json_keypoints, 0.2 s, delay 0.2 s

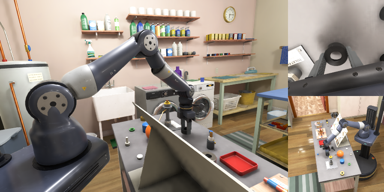R 551 -313 841, 0 0 -100, -80 -60 0, 51. Base. Camera -183 -409 1216, 88 41 -23, 41 -91 -7
{"arm": {"points": [550.5, -312.6, 961.4, 578.8, -291.1, 841.4, 522.5, -333.9, 841.3]}, "base": [0.0, 0.0, 0.000]}

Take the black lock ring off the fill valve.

{"arm": {"points": [550.0, -311.7, 953.3, 574.5, -293.2, 833.3, 526.0, -330.2, 833.2]}}
